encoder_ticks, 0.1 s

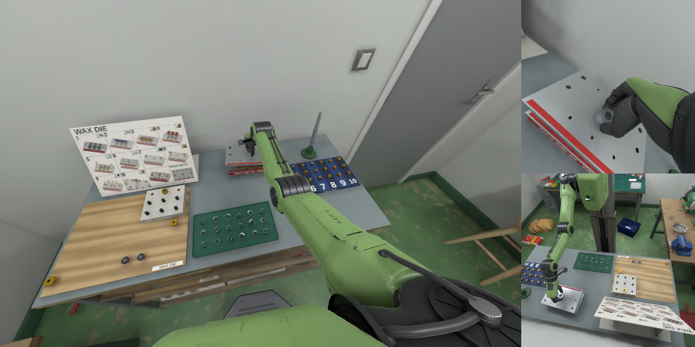R joints 54 -7 40 -56 -5, 751 -60 92, 3 3 -100, 99 16 3, 24, tips 13 27 124, 23 66 125, 5 66 125, -10 43 55. Torso joints 770. Base. Camera 128 -12 671, 63 -10 -77, -15 -99 0
2665,1966,2507,1409,1997,24,13,27,124,23,66,125,5,66,125,-10,43,55,770,0,0,2048

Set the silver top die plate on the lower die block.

2659,1965,2529,1394,1996,9,17,57,113,21,48,119,5,52,119,-10,43,55,766,0,0,2048
